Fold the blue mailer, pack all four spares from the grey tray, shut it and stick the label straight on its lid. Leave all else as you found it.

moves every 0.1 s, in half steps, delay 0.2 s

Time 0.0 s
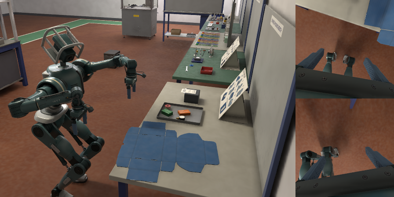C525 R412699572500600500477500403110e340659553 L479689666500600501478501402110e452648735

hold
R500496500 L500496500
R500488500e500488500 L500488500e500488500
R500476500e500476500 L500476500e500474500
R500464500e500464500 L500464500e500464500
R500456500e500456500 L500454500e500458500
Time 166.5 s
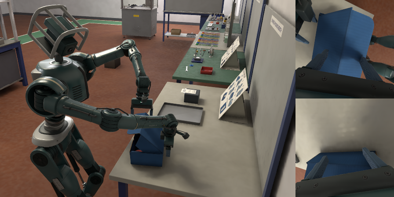C525 R536711546504594535489535407095e468641496 L498683562497597474401500511088e478600642

R492508504
hold
hold
hold
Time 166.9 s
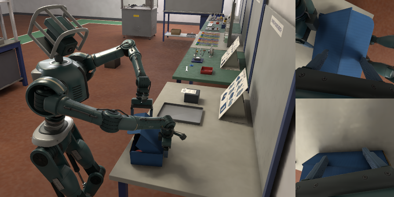C525 R534714548504594534489534407095e468642495 L498683562497597474401500511088e478600642

hold
hold
R501498498
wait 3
L498508499
L497516501500500500496
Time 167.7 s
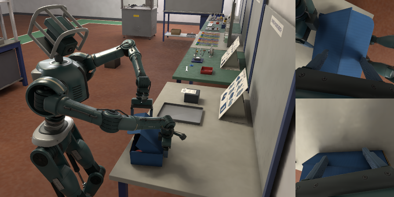C525 R534714548504594534489534407095e468642495 L498683562497597474401500511088e478600642

L496524499
L496526499499500497491
L500524500497500486500
L504518501496500473486
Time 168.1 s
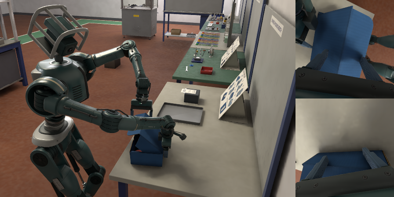C525 R534714548504594534489534407095e468642495 L497687562497597474401500511088e478602641

L507512500497500466500
L507512500497500466492e493478488
L510512500497500466500e501498496
L512512501497500466490e506514502
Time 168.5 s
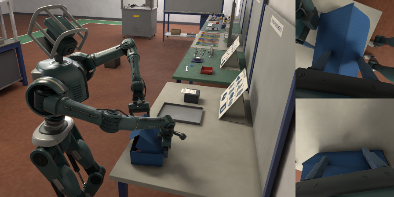C525 R534714548504594534489534407095e468642495 L498690562516595472403519511070e477597639

L513510499496498463500e508522498
L511510498497498466500e509524497
L506514499496500473500
L500520500497500483500
